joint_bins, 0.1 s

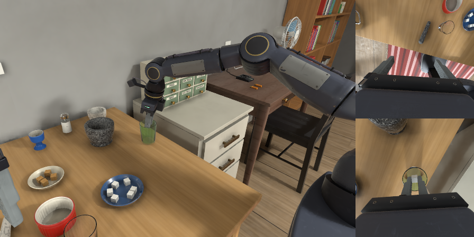R joints 6 71 21 40 -46 63 -5, 731 -202 88, 20 0 -98, 35 -93 8, 15. L joints 11 15 -7 80 -17 79 -15, 461 399 320, 0 0 -100, 0 -100 0, 110. Torso joints 508. Base. Camera 232 383 529, 47 -74 -48, -83 -55 4

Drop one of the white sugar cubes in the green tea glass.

128 128 129 128 127 128 128 70 128 128 128 128 128 128 128 255 128 128 128 128
